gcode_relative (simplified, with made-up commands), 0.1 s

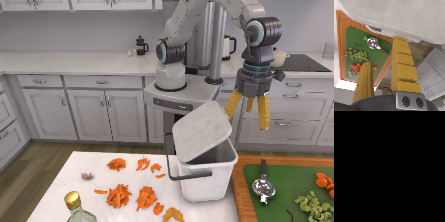R 353 361 246, 0 0 -100, -53 -85 0, 88. Camera 945 373 599, -79 -35 -51, -40 92 -2

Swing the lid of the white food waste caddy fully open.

G91 G1 X6.0 Y-10.1 Z12.9 A0.0 B0.0 C0.0 S87.6
